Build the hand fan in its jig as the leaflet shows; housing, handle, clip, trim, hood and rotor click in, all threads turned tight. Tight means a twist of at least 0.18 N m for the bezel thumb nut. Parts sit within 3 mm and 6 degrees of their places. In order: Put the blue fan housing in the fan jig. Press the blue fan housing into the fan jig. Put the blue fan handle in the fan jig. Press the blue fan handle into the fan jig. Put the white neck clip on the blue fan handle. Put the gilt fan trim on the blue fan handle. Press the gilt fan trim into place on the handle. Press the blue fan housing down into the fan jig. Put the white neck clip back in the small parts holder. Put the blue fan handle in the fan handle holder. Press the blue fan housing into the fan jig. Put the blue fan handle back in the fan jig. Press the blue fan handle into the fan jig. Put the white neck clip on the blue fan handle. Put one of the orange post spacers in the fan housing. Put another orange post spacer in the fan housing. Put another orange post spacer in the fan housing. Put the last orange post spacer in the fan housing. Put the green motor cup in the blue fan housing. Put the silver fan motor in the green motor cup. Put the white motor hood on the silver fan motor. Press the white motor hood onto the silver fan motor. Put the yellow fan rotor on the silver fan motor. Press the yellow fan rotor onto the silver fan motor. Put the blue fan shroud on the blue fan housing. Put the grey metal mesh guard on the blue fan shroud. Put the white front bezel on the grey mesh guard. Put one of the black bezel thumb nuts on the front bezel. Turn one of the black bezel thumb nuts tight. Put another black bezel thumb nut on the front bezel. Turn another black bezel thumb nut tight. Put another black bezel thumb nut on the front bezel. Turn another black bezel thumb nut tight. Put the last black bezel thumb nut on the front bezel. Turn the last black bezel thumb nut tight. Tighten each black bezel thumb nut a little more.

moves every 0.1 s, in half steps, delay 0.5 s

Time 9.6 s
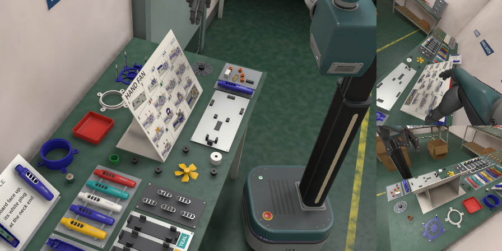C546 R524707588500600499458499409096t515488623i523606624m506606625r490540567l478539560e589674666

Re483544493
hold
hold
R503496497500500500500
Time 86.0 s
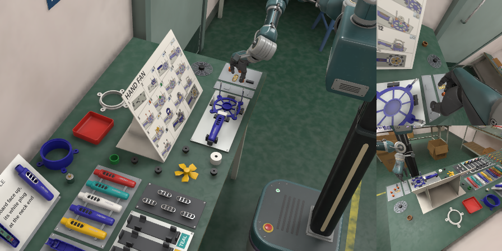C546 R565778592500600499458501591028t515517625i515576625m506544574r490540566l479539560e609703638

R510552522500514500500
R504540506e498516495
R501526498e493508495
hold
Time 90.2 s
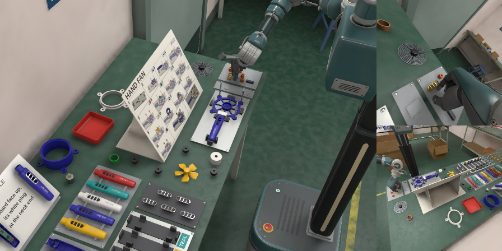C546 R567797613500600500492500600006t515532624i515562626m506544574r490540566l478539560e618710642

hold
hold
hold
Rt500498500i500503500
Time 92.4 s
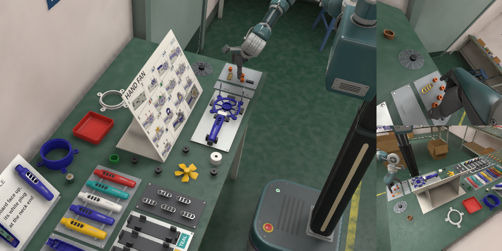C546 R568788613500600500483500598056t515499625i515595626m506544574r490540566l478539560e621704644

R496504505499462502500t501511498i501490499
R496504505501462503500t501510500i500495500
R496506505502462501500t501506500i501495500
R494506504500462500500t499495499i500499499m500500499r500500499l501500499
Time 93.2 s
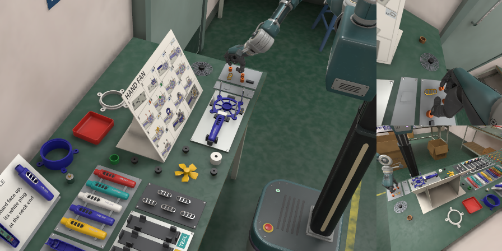C546 R566790616500600500434500575015t517526607i517568608m506544574r490540566l478539560e632700649

R498504504499474502500t499501499i500498499m500500499
R497502501499482502500t500503499i501495499m500500497r500500497l500500498
R498502499500488500500t500499500i500500501m500500499r500499500l499500500
Rt500502500i500498500r500500499l500500499
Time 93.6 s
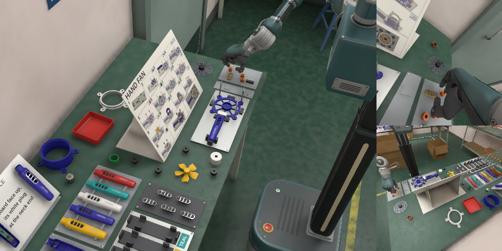C546 R564792618501600500416500554015t517524607i517566608m506543575r490540566l479539560e637698650

R501498498500498500500t500500501i499502501m500500502r500500501l500500501
Ri500501500r500500501
hold
R501500498
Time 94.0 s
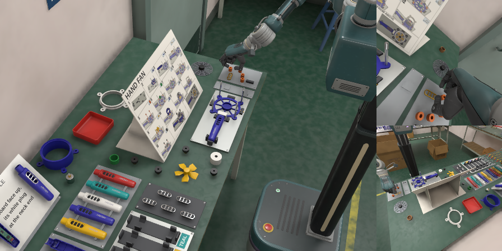C546 R563793619500600500407500536010t517528606i518563607m506543573r490541565l479539559e642698651

hold
hold
hold
R503522499
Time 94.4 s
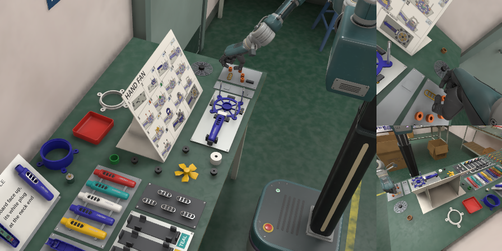C546 R563793619500600500406500533010t517529607i518564608m506543574r490540566l479539559e642698651

R503544499
R503550499
R501540498
R501528498
R501518498
R501508498
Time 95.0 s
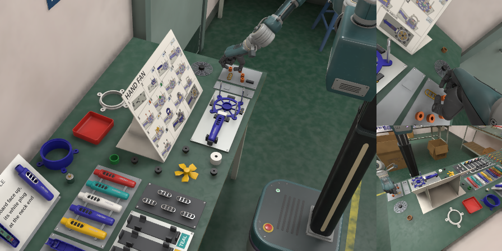C546 R563796619500600500406500534010t517529607i518564608m506543574r490540566l479539560e642698650

hold
R502500496
hold
hold
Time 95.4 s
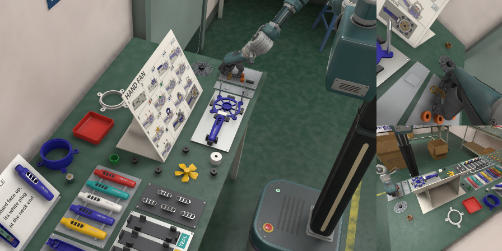C546 R563804619500600500406500533010t517529607i518564608m506543574r490540566l479539560e639703649

Rt500505500i500495500
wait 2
Rt500499499i500500499
Rt501501498i501497498m500500498r500500498l500500499
Rt501502498m500500497r500500497l501500497
R501496498m500500497
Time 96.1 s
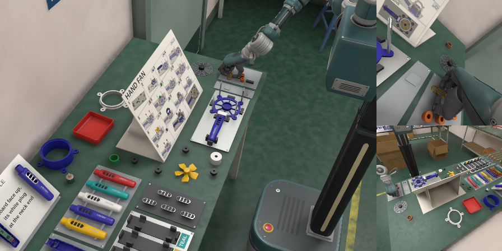C546 R563804619500600500406500534009t517530607i518563608m506543574r490540566l479539560e639704649

R501488498t500503499i500496499m500500497r500500497l501500497
R501476498m500500497r500500497
R501464498m500500497r500500497l500500498e508474506
R499444493m500500497r500500497l500500498
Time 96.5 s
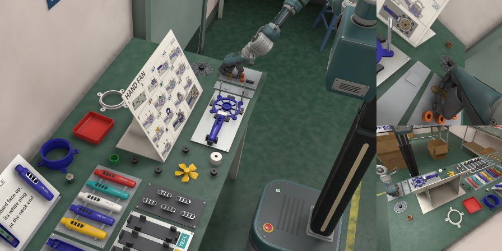C546 R563804619500600500406500534006t517532606i518561607m506543574r490540566l479539559e639704649

R495424481
R492422458m500500497r500501498l500501498
R486436429
R480452407e441492490
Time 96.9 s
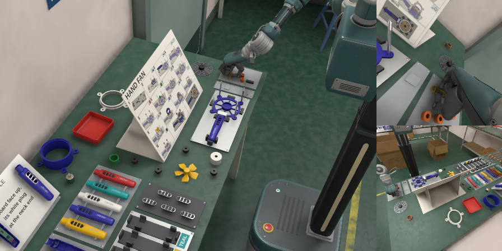C546 R564802619500600500406500533005t518532606i518561608m506543570r490540562l479539556e640703650

R476464397m500501499r499501499l500501499e419500481
R477472395e414504477
R480476394500502500500e409510468
R479474396e408510461
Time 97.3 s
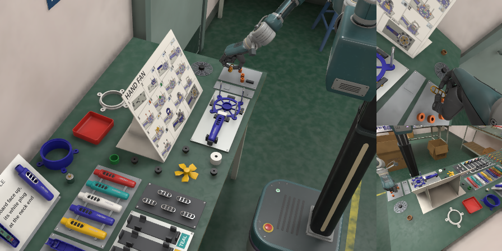C546 R563789615500600500406500534005t518532606i518561608m506543567r491540559l479540553e642697651

R477474395e406508454
R477474395e408510446
R479472396e413512439
R479474396e414506431
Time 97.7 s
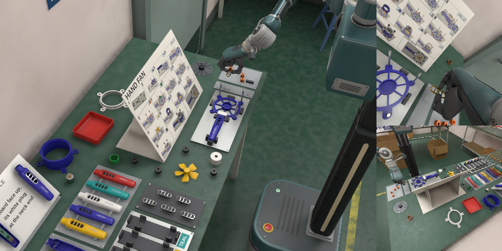C546 R558781595500600500406500533006t518532606i518561608m506544565r490541558l478541552e626697647

R479474396
R478488397500502500500
R480514403e435530416
R485548422e454540429
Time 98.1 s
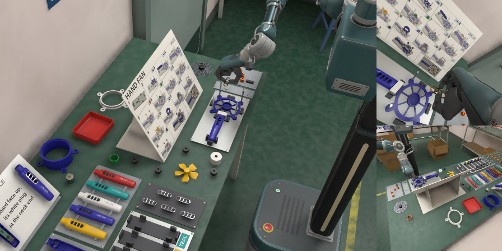C546 R553775574500600500406500534006t518532606i518561608m506544564r490541557l478541552e606699638

R492576453e478550449
R498584480e496552472
R500572494e504542486
R501550498e505530493
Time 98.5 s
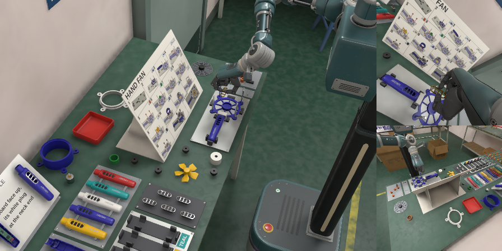C546 R548771553500600500406500535006t518532606i518561608m506544564r490541557l478541552e589701622

R501532498e504520495
R501518498e503510499
hold
hold
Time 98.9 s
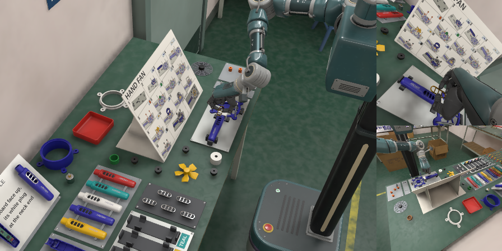C546 R545784542501600500406501535006t518532606i518561608m506544564r490541557l478541552e583711611

hold
hold
hold
R501500498497500501500
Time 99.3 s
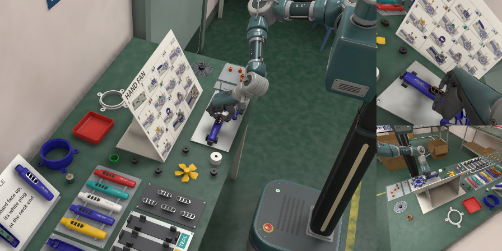C546 R545792542501600500406500535006t518532606i518561608m506544564r490541557l478541552e583715610

R501502498495498502500
R501504498493498501500
R503502499493498501500
R500502500493498501500
R500502500493498501500
R501502498493498501500
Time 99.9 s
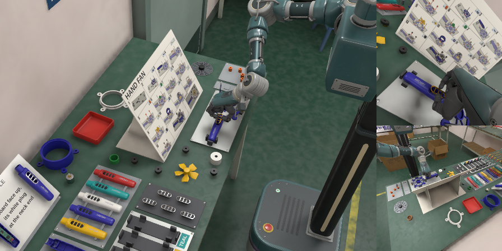C546 R545792542500600499406500535006t518532606i518561608m506544564r490541557l478541552e583715610

R503502499493500501500
R501502498493500501500
R501504498495498502500
R501508498497498501500
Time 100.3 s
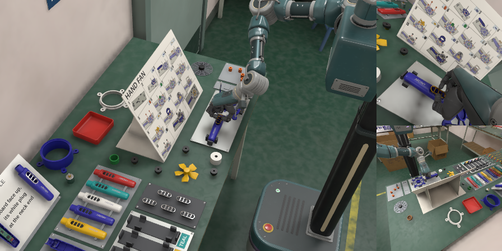C546 R545793542499600494406501534006t518532606i518561608m506544564r490541557l478541552e585716613

R503510499
R501508498
hold
R501500498
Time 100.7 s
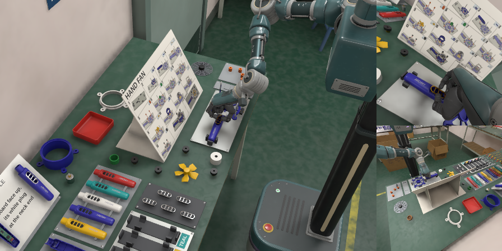C546 R545794542498599489406502533006t518532606i518561608m506544564r490541557l478541552e587717615

hold
hold
Rt499501499i500498499
Rt500500499i500499500
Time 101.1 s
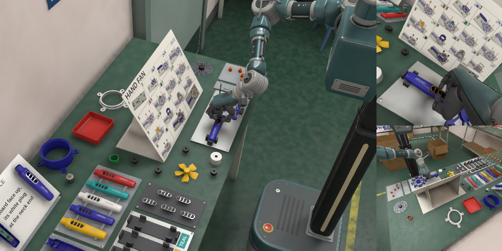C546 R545795542498599488405502532006t518532606i518561608m506544564r490541557l478541552e588718615

Rt500499500i500501500
Rt500498500i500502500
Rt500497500i500503500
Ri500503500m500499504r500499502l500498502
Rm500500506r501498503l501498503
Rm500499507r500499506l501499505
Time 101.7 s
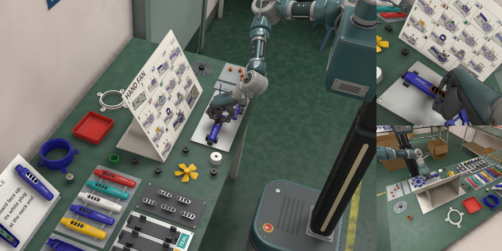C546 R545795542498599488405502532006t518532606i518561608m506544564r490541557l478541552e588718615

R501498498m500500505l501500504
R501496498504502500500m500500504l500500503
R502494496507502499500r500500502l500500502
R502494494507502499500r500500502l500500502
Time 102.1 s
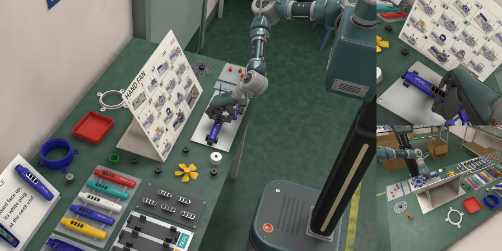C546 R545795542498599488405502532010t518529606i518564608m506544565r490541558l478541552e588718615

R502496496507502499500e487490486
R501496498507502499500
R501496498510502498500r500500501
R502496496510502498500
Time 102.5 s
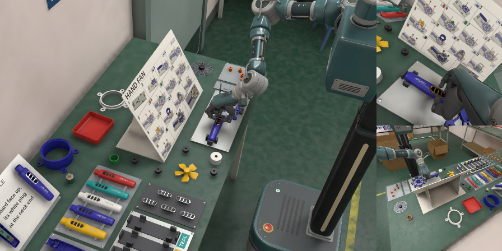C546 R545795542498599489406502533011t518529606i518564608m506543573r490540564l479539558e588718615

R502494496507502499500
R501494498504502500500
R501496498504502500500
hold
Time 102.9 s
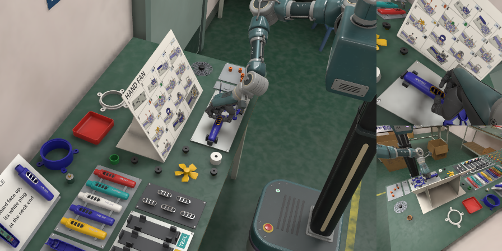C546 R545794542499600494406501534011t518529606i518565608m506544574r490540566l479539559e586716612

R502500496
hold
hold
hold
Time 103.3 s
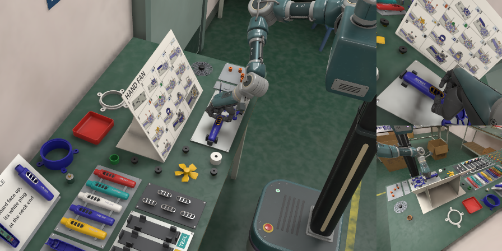C546 R545793542500600499407501536011t518529606i518565608m506544574r490540566l479539560e584716610

Rt500505500i500495500
hold
Ri501495500
Rt500502500i501495500
Ri501495500
Rt500502500i500495500
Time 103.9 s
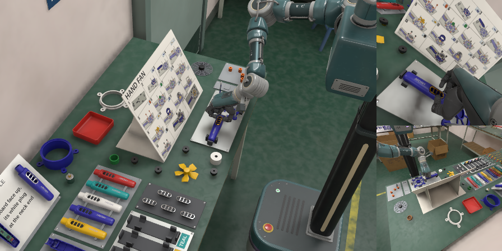C546 R545793542500600500407500536011t518529606i518565608m506544574r490540566l479539560e583716609

Rt500503500i500495500
Rt500503500i500496500
Rt500503500
Rt499503500
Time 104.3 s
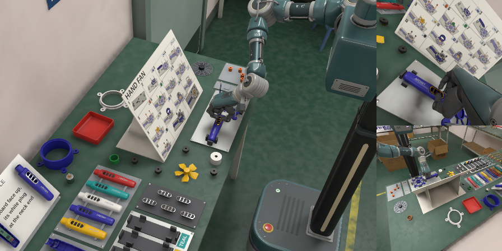C546 R545793542500600500407500536003t518534606i519559608m506544574r490540566l479539560e583716609

R501504498t500504500
R501512498t500504500
R501518498t500502500
R502520496t500502498i501496498m500500499r500500499l500500499
